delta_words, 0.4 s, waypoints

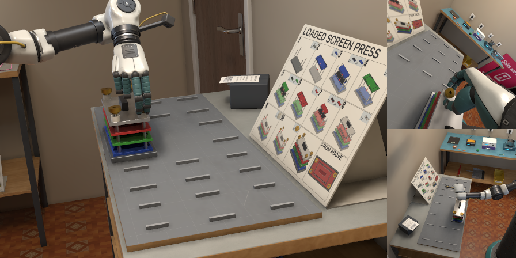R -137 335 1187, 0 100 0, 19 0 -98, 32, tips 15 23 124, 23 70 125, 6 70 125, -10 41 64, -22 40 58. Base. Camera 1327, -2 32 95, 100 7 0

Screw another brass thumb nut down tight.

R left 2 up 1 near 2 ccw 41t499500500i500500500m500500500r500499501l501500502 B500500500
